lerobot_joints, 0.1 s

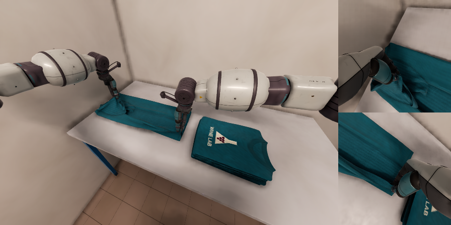R joints 121 29 -103 108 -103 79 -85, 635 21 65, -45 10 -89, 87 -21 -46, 0, tips 21 52 152, 25 71 154, 6 65 153. L joints 120 55 -99 71 83 -75 60, 837 484 95, -31 -30 -90, -67 -60 43, 0, tips 21 -49 153, 31 -64 155, 6 -61 153. Torso joints 407. Base. Head 9 43. Camera 228 12 563, 72 11 -68, 15 -99 0
{"right_j1.pos": 120.6, "right_j2.pos": 29.3, "right_j3.pos": -102.5, "right_j4.pos": 108.4, "right_j5.pos": -103.0, "right_j6.pos": 79.3, "right_j7.pos": -85.4, "right_grip.pos": 0, "right_thumb_x.pos": 21.3, "right_thumb_y.pos": 52.2, "right_thumb_z.pos": 151.5, "right_index_x.pos": 24.9, "right_index_y.pos": 70.7, "right_index_z.pos": 154.5, "right_middle_x.pos": 5.5, "right_middle_y.pos": 64.9, "right_middle_z.pos": 152.9, "left_j1.pos": 120.0, "left_j2.pos": 55.1, "left_j3.pos": -98.7, "left_j4.pos": 71.5, "left_j5.pos": 83.0, "left_j6.pos": -75.3, "left_j7.pos": 60.5, "left_grip.pos": 0, "left_thumb_x.pos": 21.0, "left_thumb_y.pos": -49.1, "left_thumb_z.pos": 153.5, "left_index_x.pos": 31.2, "left_index_y.pos": -63.7, "left_index_z.pos": 155.3, "left_middle_x.pos": 5.8, "left_middle_y.pos": -61.3, "left_middle_z.pos": 153.1, "t1.pos": 406.6, "forward.pos": 0.0, "left.pos": 0.0, "turn_left.pos": 0.0, "pan.pos": 8.5, "tilt.pos": 43.0}

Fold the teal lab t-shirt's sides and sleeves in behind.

{"right_j1.pos": 119.9, "right_j2.pos": 29.3, "right_j3.pos": -102.5, "right_j4.pos": 107.2, "right_j5.pos": -102.4, "right_j6.pos": 78.7, "right_j7.pos": -86.6, "right_grip.pos": 0, "right_thumb_x.pos": 25.7, "right_thumb_y.pos": 80.4, "right_thumb_z.pos": 137.9, "right_index_x.pos": 28.5, "right_index_y.pos": 46.9, "right_index_z.pos": 144.5, "right_middle_x.pos": 6.5, "right_middle_y.pos": 56.9, "right_middle_z.pos": 148.7, "left_j1.pos": 119.5, "left_j2.pos": 52.8, "left_j3.pos": -100.4, "left_j4.pos": 68.4, "left_j5.pos": 83.6, "left_j6.pos": -74.9, "left_j7.pos": 62.7, "left_grip.pos": 0, "left_thumb_x.pos": 25.8, "left_thumb_y.pos": -84.8, "left_thumb_z.pos": 136.5, "left_index_x.pos": 28.1, "left_index_y.pos": -37.2, "left_index_z.pos": 142.4, "left_middle_x.pos": 6.6, "left_middle_y.pos": -51.6, "left_middle_z.pos": 147.6, "t1.pos": 405.5, "forward.pos": 0.2, "left.pos": -0.1, "turn_left.pos": 0.0, "pan.pos": 8.5, "tilt.pos": 43.1}
